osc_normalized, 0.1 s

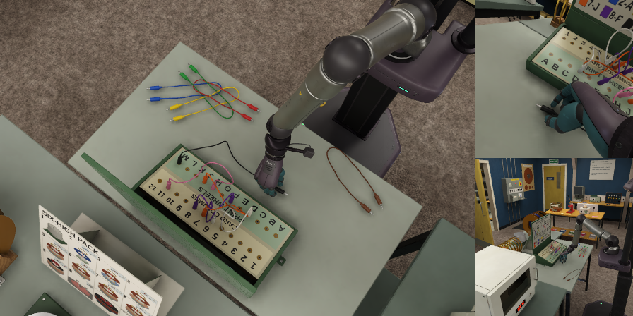R 553 -50 835, -3 26 -97, 99 12 0, 10, tips 16 28 125, 15 65 126, 7 43 74, -10 40 66, -22 39 60. Base. Camera 910 75 2192, -25 -20 -95, -61 80 -1

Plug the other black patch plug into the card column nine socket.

[0.000, 0.000, 0.000, 0.000, 0.000, 0.000, 0.99, 0.000, 0.000, 0.000, 0.000, 0.000, 0.000, 0.000, 0.000, 0.000, 0.000, 0.000, 0.000, 0.000, 0.000, 0.000, 0.000, 0.000, 0.000]
